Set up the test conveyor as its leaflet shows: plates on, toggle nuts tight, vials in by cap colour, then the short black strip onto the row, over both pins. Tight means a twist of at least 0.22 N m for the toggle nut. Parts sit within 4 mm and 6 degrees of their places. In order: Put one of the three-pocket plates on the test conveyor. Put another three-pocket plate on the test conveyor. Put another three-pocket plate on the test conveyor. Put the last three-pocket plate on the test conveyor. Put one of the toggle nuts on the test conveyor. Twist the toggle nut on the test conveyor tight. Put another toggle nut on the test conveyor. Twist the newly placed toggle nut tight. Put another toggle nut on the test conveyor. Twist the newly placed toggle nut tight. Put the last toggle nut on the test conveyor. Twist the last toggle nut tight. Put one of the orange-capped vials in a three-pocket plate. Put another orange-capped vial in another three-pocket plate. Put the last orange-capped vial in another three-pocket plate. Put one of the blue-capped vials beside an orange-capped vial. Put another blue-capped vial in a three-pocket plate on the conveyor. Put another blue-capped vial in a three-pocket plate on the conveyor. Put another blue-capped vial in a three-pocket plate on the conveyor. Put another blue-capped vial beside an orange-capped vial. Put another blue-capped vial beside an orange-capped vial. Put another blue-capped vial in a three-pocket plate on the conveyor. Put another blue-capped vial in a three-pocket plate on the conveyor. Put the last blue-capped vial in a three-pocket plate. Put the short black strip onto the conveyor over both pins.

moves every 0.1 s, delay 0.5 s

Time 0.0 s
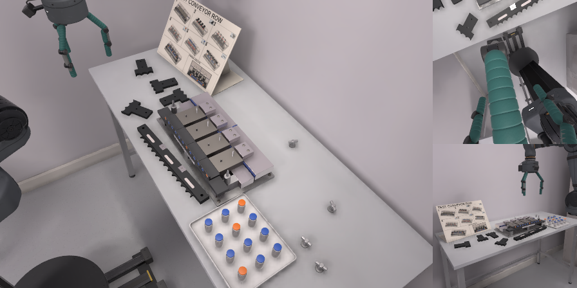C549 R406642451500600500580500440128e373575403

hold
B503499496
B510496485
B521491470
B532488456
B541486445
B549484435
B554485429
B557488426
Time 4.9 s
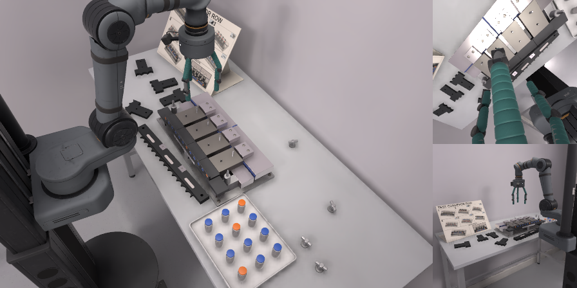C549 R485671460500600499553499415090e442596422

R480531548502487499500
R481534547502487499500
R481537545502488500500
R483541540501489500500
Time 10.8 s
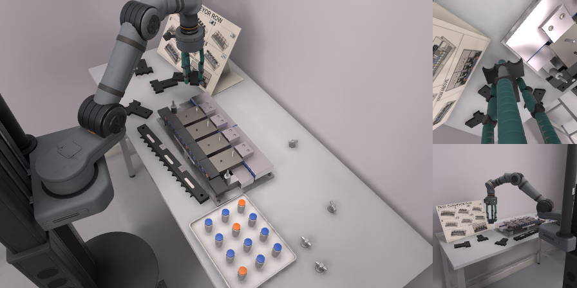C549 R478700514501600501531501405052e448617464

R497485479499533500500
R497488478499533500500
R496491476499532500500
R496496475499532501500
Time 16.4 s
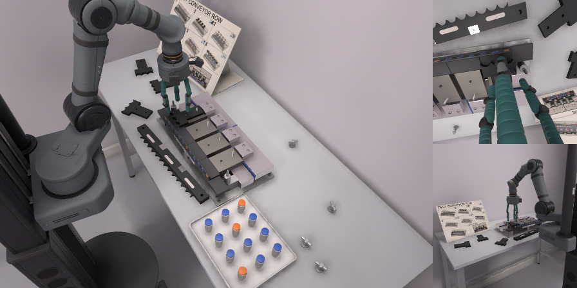C549 R463699473500600500405500533068e424598438

R451530526500471501500
R458534522501475500500
R467536517501480500500
R480534511501486501500
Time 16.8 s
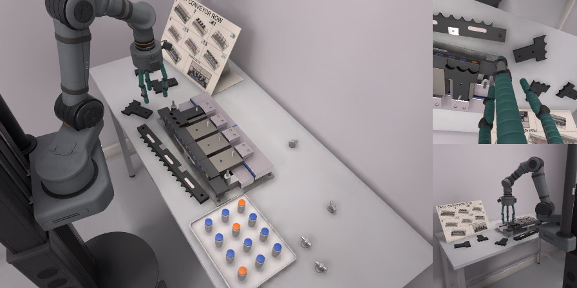C549 R440701485500600500401500489068e413597443

R490529506501491501500
R497517502
R499506500501499500500
R501500500
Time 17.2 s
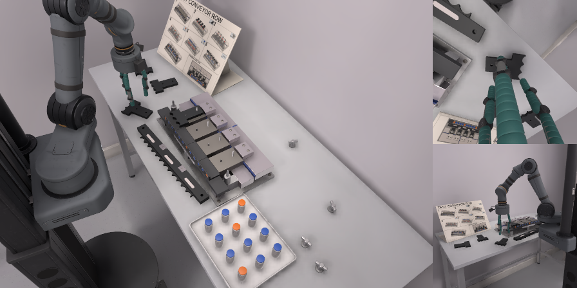C549 R422715495501600499412500453068e407601455

hold
hold
hold
R502504500
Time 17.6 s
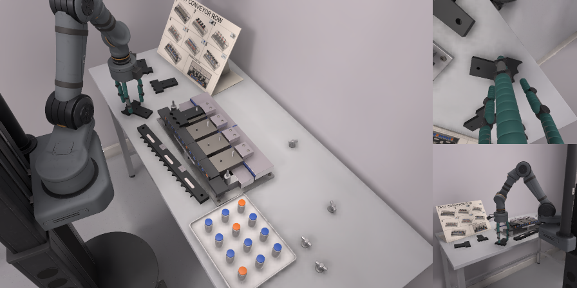C549 R419723496500600499416500446068e408605460

R504508501
R504512501
R502514501
R500512500
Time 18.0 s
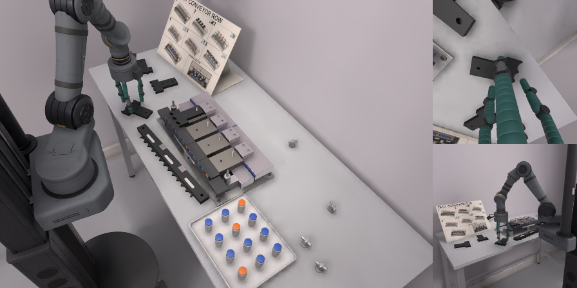C549 R419723497500600500416500446068e408604460

R499508500
hold
R500501500
hold
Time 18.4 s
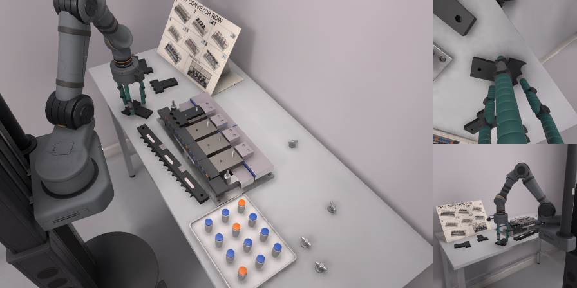C549 R420727497500600500416500446068e410607464

R500500500500500500460
R500500500500500500460
R500500500500500500460
R501500500500500500460
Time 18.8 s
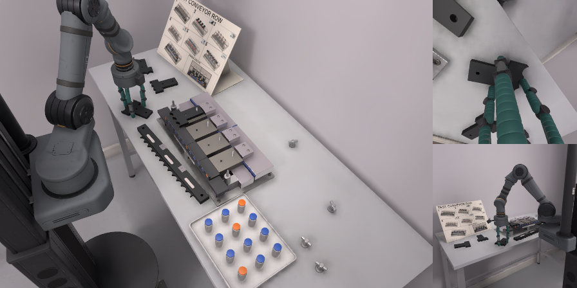C549 R420730497500600500416500446068e410608465

R501500500500500500460
R501500500500500500490
R500500500500500500490
R500500500500500500490
hold
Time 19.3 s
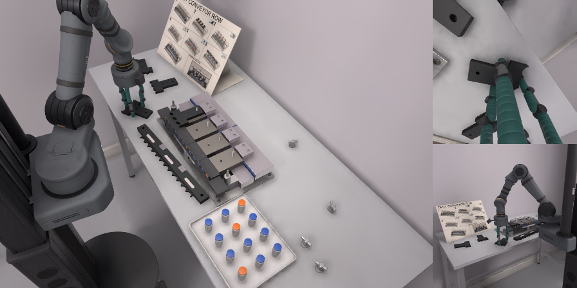C549 R420729497500600500416500446053e410608465

hold
R501485499500498500500
R503468498500495500500
R509455493500491500500
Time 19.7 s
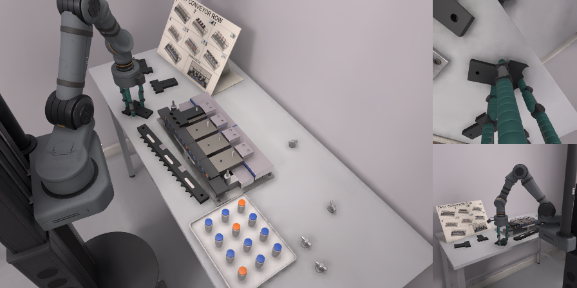C549 R420729497500600500416500446052e410608465

R516451488500488500500
R525454482500484501500
R533459476499481501500
R540468471499480500500
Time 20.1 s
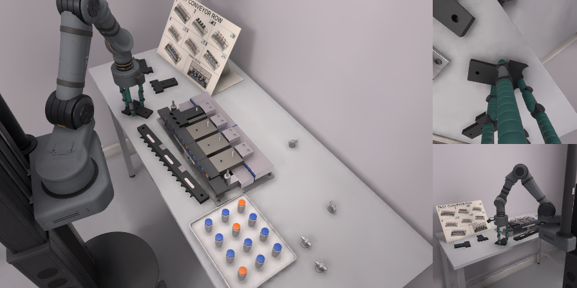C549 R421725497500600500417500444052e409605460

R544476468499479500500
R546484465499478500500
R548489465499478500500
R548495465499478499500
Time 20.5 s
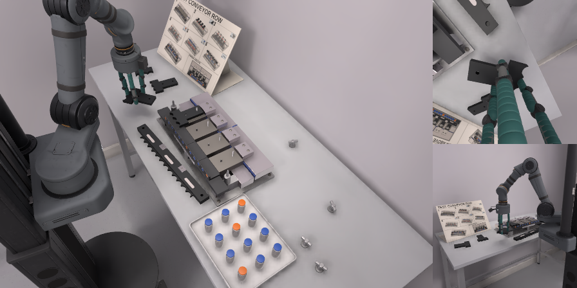C549 R429706491500600501430501429052e412597444

R547499465499479499500
R547504465500480499500
R546507465500482500500
R542511468499485500500
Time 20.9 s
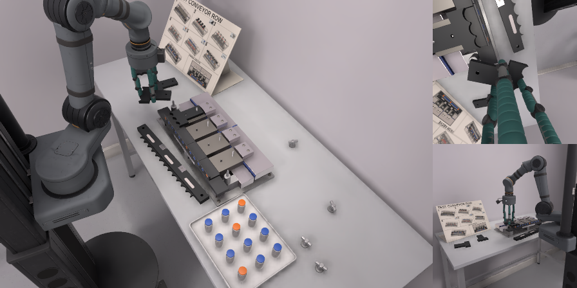C549 R447696477500600501456501410052e420595432

R536513474499488499500
R526516481500491498500
R517516487500494499500
R508510493
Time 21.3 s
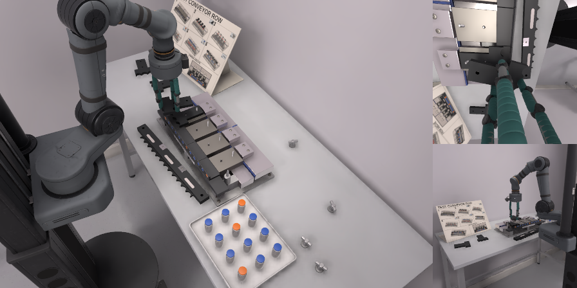C549 R468697462500600501485501401051e432595425

hold
hold
hold
R500500500
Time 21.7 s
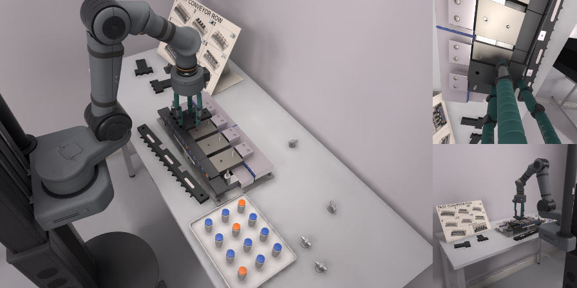C549 R481703451500600501501501400051e442597424

hold
R500501500
R500503500
R500505500
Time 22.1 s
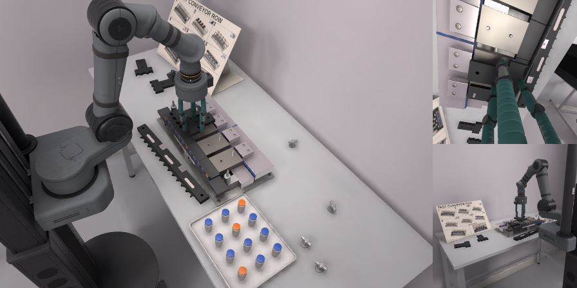C549 R482705450501600500503500400051e442597424

R500506500
R500505500
hold
hold
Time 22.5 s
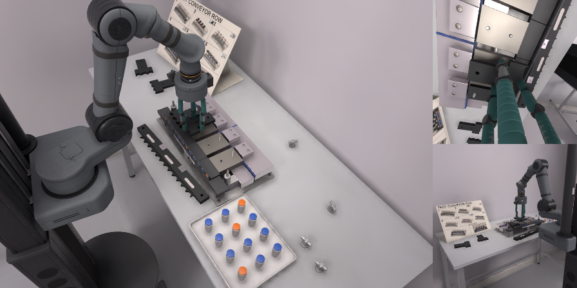C549 R483705450500600500503500400051e443597424

hold
R500504500
R500509500
R499511500
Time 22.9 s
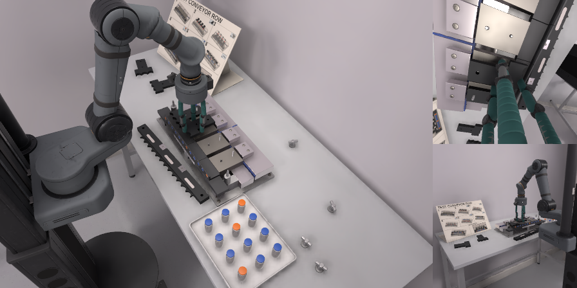C549 R483707450500600500503500400051e444597425

R499509500
R500505500
R501503500
hold
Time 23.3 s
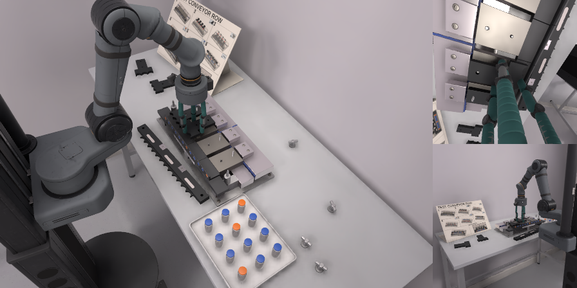C549 R483709450500600500503500400051e445598426

hold
hold
R500501500500500500510
hold
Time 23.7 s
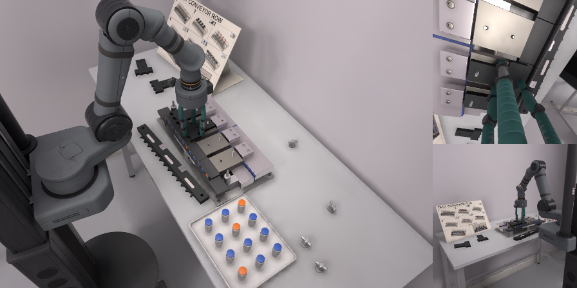C549 R483712451500600500503500400051e447598427

hold
hold
hold
hold
hold
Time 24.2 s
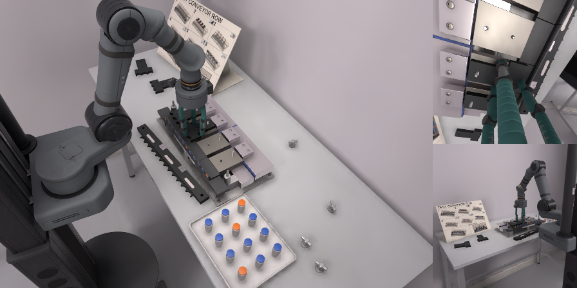C549 R483712450500600500502500400056e447598427

hold
R498483503
R496467509500500500506
R488465526500501500500
R479474543
R474486554499502500500
R472495558500502500500
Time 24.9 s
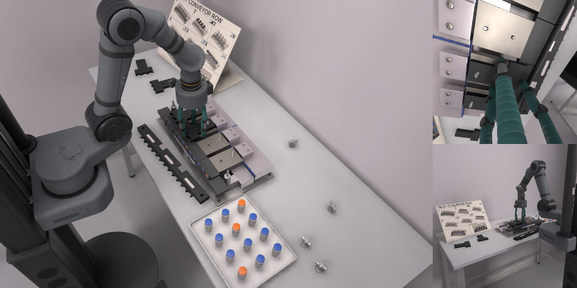C549 R482712450500600500502500400062e445598426

R471502558500502501500
R471506558501502501500
R471510559501502500500
R472513558501502500500
